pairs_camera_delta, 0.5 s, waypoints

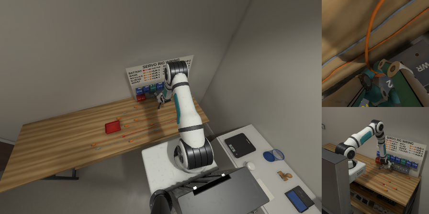R -11 -93 1155, -22 -9 97, -25 -96 -14, 38, tips 0 28 100, 8 -2 147, 16 22 108, -15 20 107, -9 -2 148. Camera 950, 0 -56 -83

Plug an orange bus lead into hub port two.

position x=-6 y=-16 z=+6 rotation rx=+0.1 ry=+0.0 rz=+0.0 grip=+1 thumb thumb_x=+0 thumb_y=+0 thumb_z=+0 index index_x=-4 index_y=+2 index_z=-3 middle middle_x=+0 middle_y=+0 middle_z=+0 ring ring_x=+0 ring_y=+0 ring_z=+0 little little_x=+4 little_y=+1 little_z=-3
